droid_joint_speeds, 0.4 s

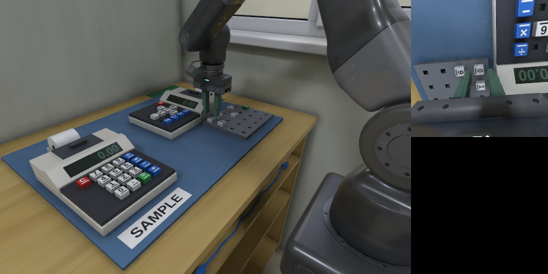R joints 11 44 87 0 49 -103, 541 -162 58, -1 0 -100, 100 4 -1, 30. Torso joints 414. Base. Camera 113 409 377, 54 -68 -50, -78 -62 1

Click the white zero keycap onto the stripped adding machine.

[0.00, 0.04, 0.01, 0.00, -0.04, -0.01, 0.73, 0.000, 0.000, 0.000, 0.000]
